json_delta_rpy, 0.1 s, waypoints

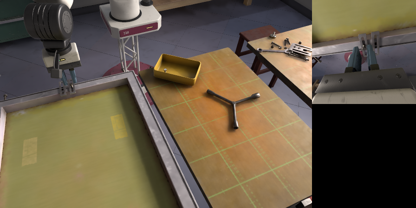R 873 -430 71, 7 -1 -100, -4 -100 1, 17. Camera 1507 -395 602, -61 25 -75, 38 92 0

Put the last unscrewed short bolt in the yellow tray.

{"arm": {"position": {"x": -0.7, "y": 0.7, "z": -11.0}}}
